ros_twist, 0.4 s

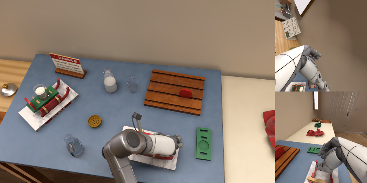R 382 -398 120, 47 -25 -84, -41 -91 4, 24, tips 15 31 134, 26 71 136, 7 71 136, -11 43 71. L 551 349 654, 58 -80 -17, -72 -60 35, 104, tips 9 10 133, 25 -112 135, 6 -113 135, -11 -113 131. Camera 28 -282 996, 55 -2 -83, -11 -99 -5

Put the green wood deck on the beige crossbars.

right_twist: {linear: {x: -0.001, y: -0.022, z: 0.005}, angular: {x: 0.01, y: 0.00, z: 0.01}}
right_gripper: {position: 0.024}
right_thumb: {thumb_x: 0.000, thumb_y: 0.000, thumb_z: 0.000}
right_index: {index_x: 0.000, index_y: 0.000, index_z: 0.000}
right_middle: {middle_x: 0.000, middle_y: 0.000, middle_z: 0.000}
right_ring: {ring_x: 0.000, ring_y: 0.000, ring_z: 0.000}
left_twist: {linear: {x: 0.000, y: 0.002, z: 0.000}, angular: {x: 0.00, y: 0.00, z: 0.00}}
left_gripper: {position: 0.104}
left_thumb: {thumb_x: 0.000, thumb_y: 0.000, thumb_z: 0.000}
left_index: {index_x: 0.000, index_y: 0.000, index_z: 0.000}
left_middle: {middle_x: 0.000, middle_y: 0.000, middle_z: 0.000}
left_ring: {ring_x: 0.000, ring_y: 0.000, ring_z: 0.000}
